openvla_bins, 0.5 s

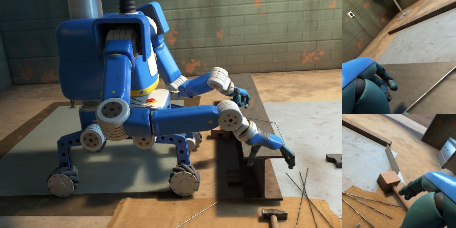R 301 148 1124, 19 81 56, 96 -4 -27, 96, tips 15 -12 123, 21 104 125, 4 106 125. L 316 -11 1627, 24 90 36, -67 42 -62, 27, tips 16 -16 108, 16 -74 108, 6 -43 74. Base. Camera 784, -8 -94 -33

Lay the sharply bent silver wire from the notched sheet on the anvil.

128 128 128 128 128 128 255 128 128 128 128 128 128 128 128 128 132 130 125 129 129 129 22 129 121 128 129 134 128 128 128 128 128 128 128
